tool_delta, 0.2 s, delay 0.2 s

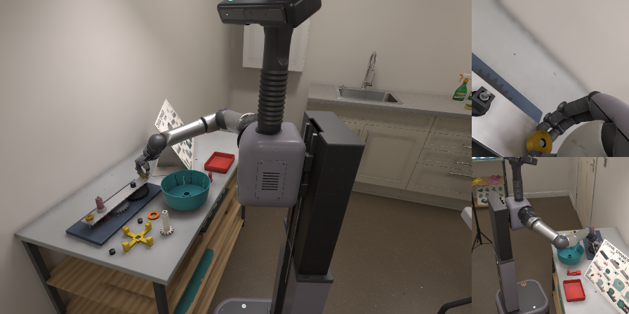R -381 615 959, 0 100 0, -84 0 54, 19, tips 13 23 104, 19 54 105, 5 55 105, -8 34 52. Base. Camera 688, 2 47 88, 100 -3 0

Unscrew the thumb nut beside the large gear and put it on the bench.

R499499500500500417485t502525491i498486495m500488495r500500497 B500500500
